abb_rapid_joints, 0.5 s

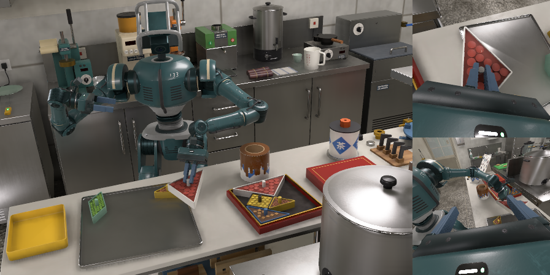R joints 55 43 -18 97 -51 87 -49, 431 -154 385, -13 96 -24, 98 16 10, 110. L joints 70 42 -76 101 -136 61 49, 601 143 136, 67 -19 -72, -27 -96 0, 13. Torso joints 426. Base. Camera 2067 320 1008, -90 -6 -43, -4 100 -6
T_ROB_R: MoveAbsJ [54.6,42.6,-18.3,96.8,-51.0,87.3,-49.0], vmax, fine, tool0;
T_ROB_R: g_MoveTo 110.0;
T_ROB_L: MoveAbsJ [70.5,42.0,-76.2,100.9,-135.5,61.2,48.8], vmax, fine, tool0;
T_ROB_L: g_MoveTo 13.3;
Set_torso [425.9];
Set_base [0.0,0.0,0.0];

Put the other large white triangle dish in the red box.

T_ROB_R: MoveAbsJ [54.7,42.6,-18.3,96.8,-51.0,87.3,-48.9], vmax, fine, tool0;
T_ROB_L: MoveAbsJ [68.9,56.9,-74.3,101.3,-131.7,56.6,46.1], vmax, fine, tool0;
T_ROB_L: g_MoveTo 0.0;
